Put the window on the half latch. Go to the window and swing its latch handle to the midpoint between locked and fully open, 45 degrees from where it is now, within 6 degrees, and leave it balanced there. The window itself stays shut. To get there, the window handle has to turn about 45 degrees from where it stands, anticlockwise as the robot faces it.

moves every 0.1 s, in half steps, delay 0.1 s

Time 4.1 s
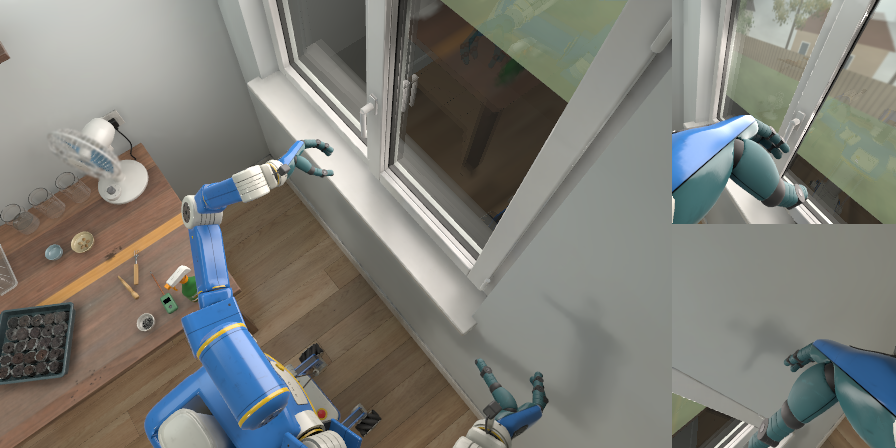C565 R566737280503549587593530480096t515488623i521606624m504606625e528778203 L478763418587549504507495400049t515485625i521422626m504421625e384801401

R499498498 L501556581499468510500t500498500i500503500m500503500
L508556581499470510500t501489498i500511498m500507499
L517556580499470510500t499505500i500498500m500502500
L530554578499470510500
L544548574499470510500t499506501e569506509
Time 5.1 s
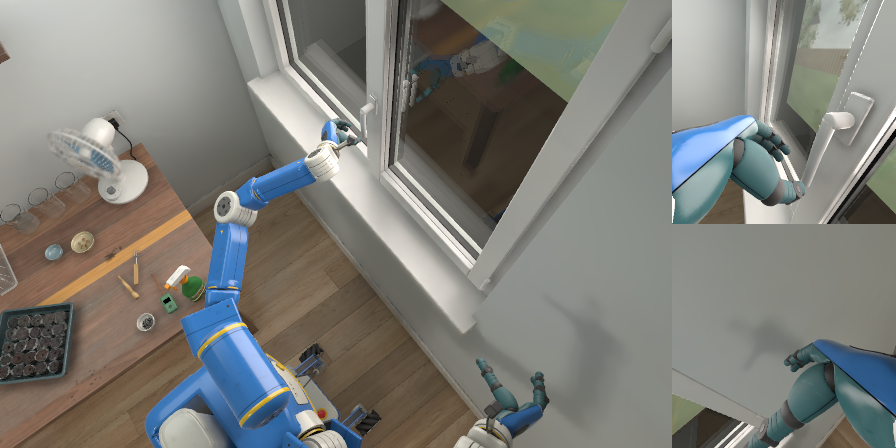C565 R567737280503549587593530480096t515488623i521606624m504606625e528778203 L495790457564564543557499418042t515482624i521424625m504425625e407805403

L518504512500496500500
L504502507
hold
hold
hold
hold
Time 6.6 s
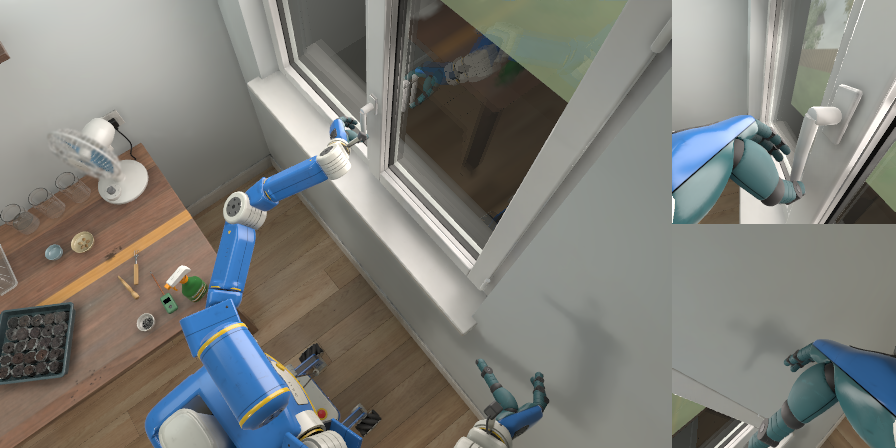C565 R567737280503549587593530480096t515488623i521606624m504606625e528778203 L499791460562564545559500419042t515482624i521424625m504425625e414805402

L508502502t500494500i500505500m500504500
L511504502t500499500i500501500m500499500
L509504503t501491498i500506499m500503500
L506502501t500499500i500502500
L502498496t501491498i500506499m500503499
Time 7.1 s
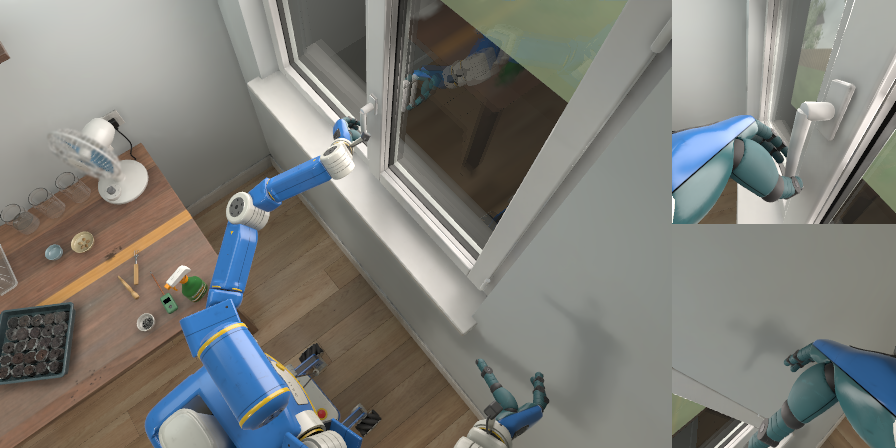C565 R567737280503549587593530480096t515488623i521606624m504606625e528778203 L501793460562564545559500419030t515474624i521431625m504429625e417805402

L502496492t500503500i500499500m500499500
L506496484t500503501m500500501
L509498477i500497501m500500501
L514498474
L516498473499500498500
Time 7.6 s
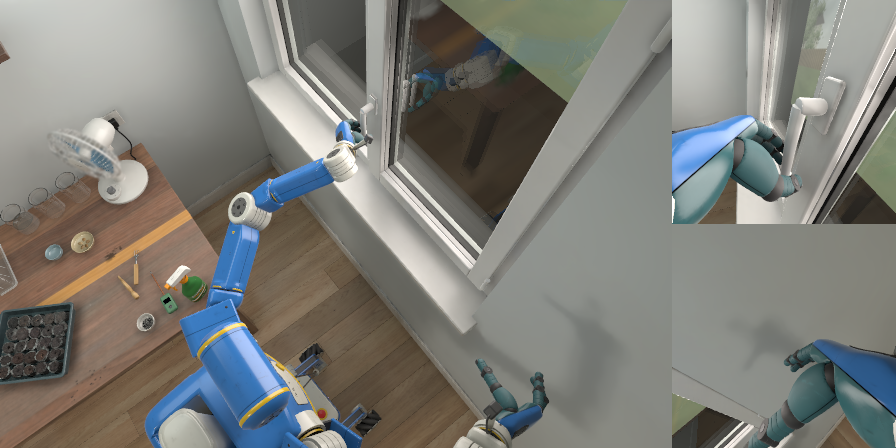C565 R567737280503549587593530480096t515488623i521606624m504606625e528778203 L503793458562564545559500419029t515474624i521430625m504430626e418805402

L519496468491502494500i500505499m500504499
L524492465482502488500i499508499m500507499
L529486461475504481500i499512498m500510498
L536482457471504478500i498516498m500514497e525488491
L540480452468504478500i498519497m501518496e524486489
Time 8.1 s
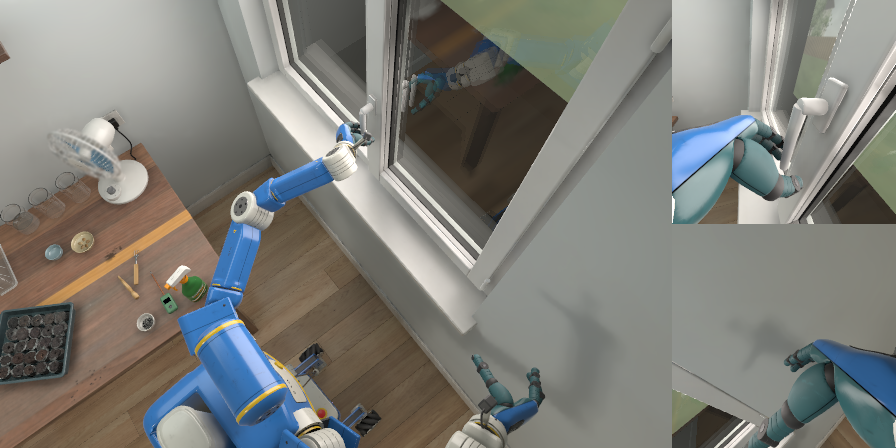C565 R565736282503549587593530480096t515488623i521606624m504606625e528778203 L504792455566564540560486421040t515475625i523419627m504420628e421805401

L544476444470506477500i497523496m501522495
L549472441470506477500i497526495m501526493
L549466441469506475500i497528494m501528492
L545460441471508474500i498530493m501530491
L540456445472508473500i498531492m501531490
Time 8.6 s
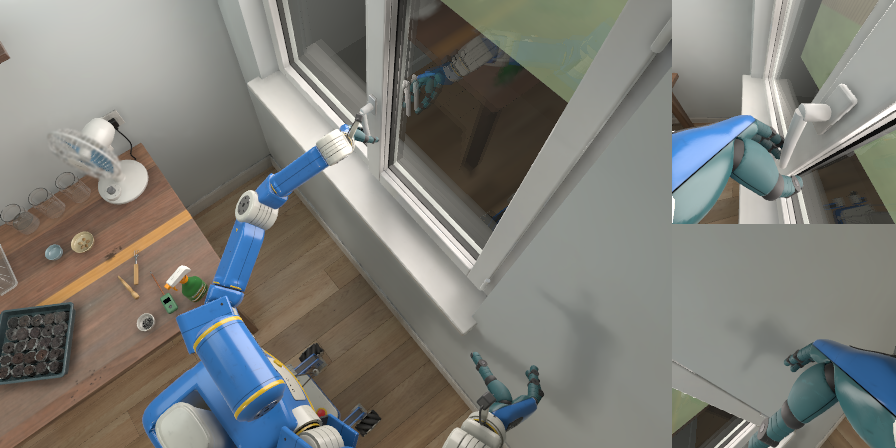C565 R565736283503549587593530480096t515488623i521606624m504606625e528779203 L507789451577559523555454431040t515475625i522420627m503419627e426801398

L535452448475506473500i498531492m502530490
L532450450480504477500i499529491m503529489
L528452455487504480500i499528491m503527489
L524456460493506486500i499527491m502526489
L519460463i499526491
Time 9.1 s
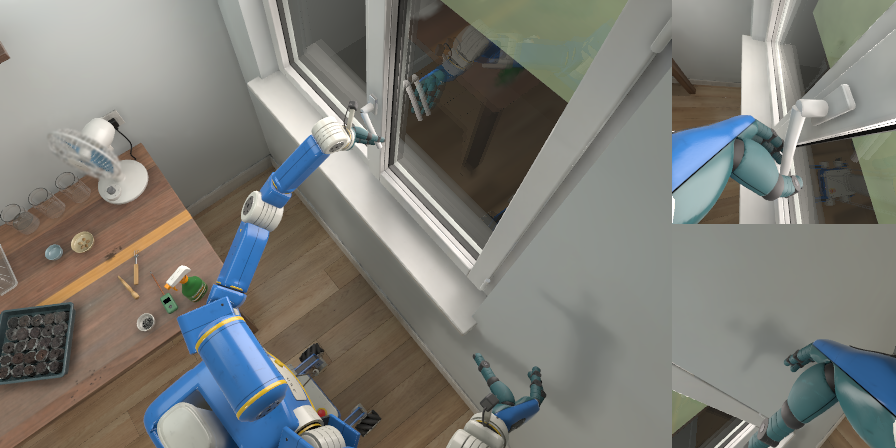C565 R566736282503549587593530480096t515488623i521606624m504606625e528779202 L511785447586549511546431444029t516475625i521430625m504431625e429800397

hold
hold
Li500521491m499519491
L515464468t500505500i501516493m498514493
L509474474t500517500i501502498m499506496
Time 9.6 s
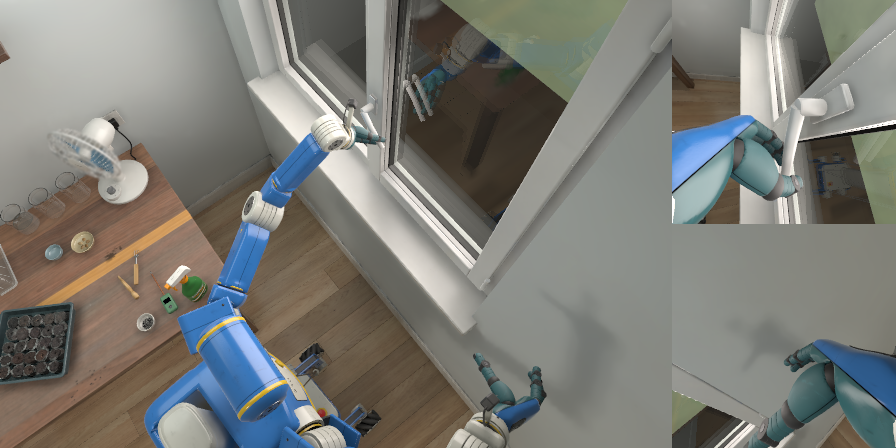C565 R566736283503549587593530480096t515488623i521606624m504606625e528778202 L512785447587548509544429445025t516474625i520434625m506435624e429800397

L502484484t500520500i501493500m499494499
L496496493504502495500i500490500m500492499
L488508503i500489500m499490500
L478514503i500489500m500488500
L469508494i500489501m500486502
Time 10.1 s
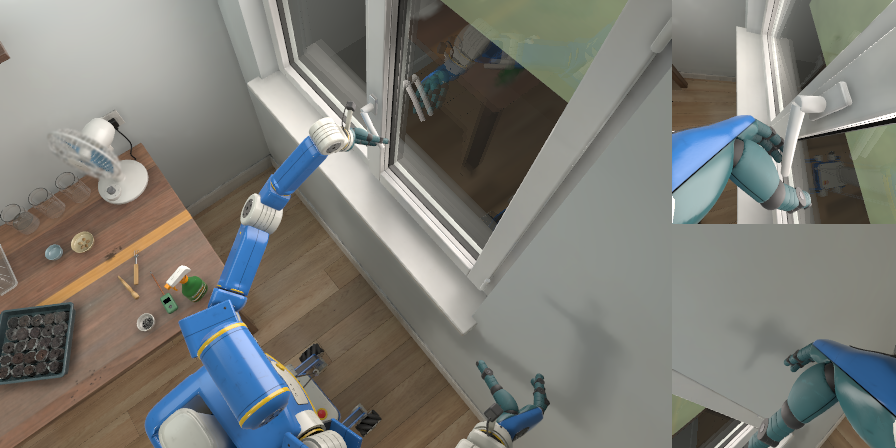C565 R567737279503548588593530480096t515488623i521606624m504606625e528778202 L512785445589545508542429443055t515494625i521424624m504426623e427803398

L453502476i500491501m501489502e458516516
L435498459e443522519
L424496447e433518518
L423494443e415502513
L431496447e411486507
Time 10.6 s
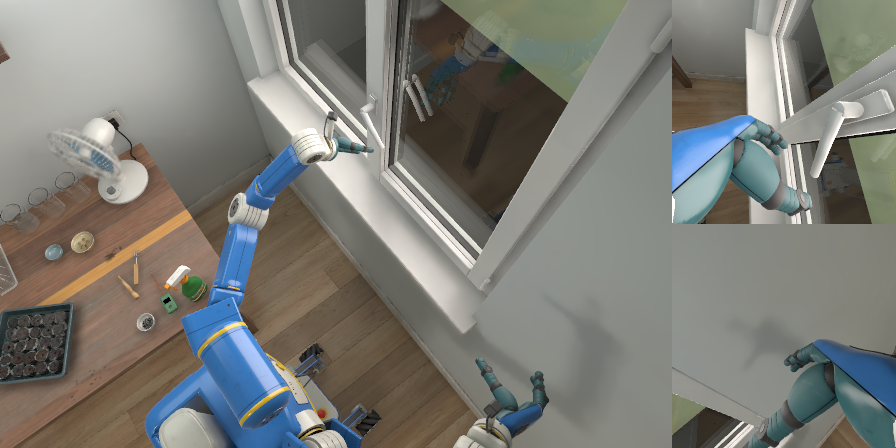C565 R567737280503549587593530480096t515488623i521606624m504606625e528778203 L499786439589545509542429443069t515496625i521411626m504411625e414808403

L440498456e421480500
L457498468e443484497
L473498482e465490497
L487498492e484494498
hold
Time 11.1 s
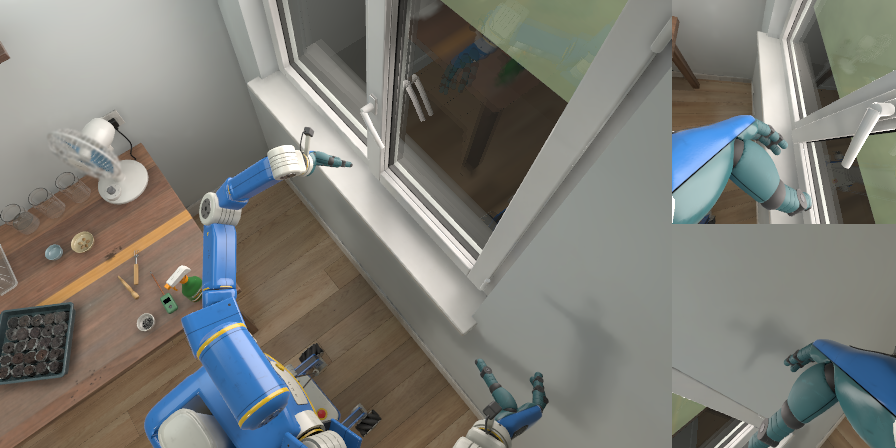C565 R566737280503549587593530480096t515488623i521606624m504606625e528778203 L486786429589545509542429443069t515496625i521411626m504411625e396804404

L499496498
hold
hold
hold
hold
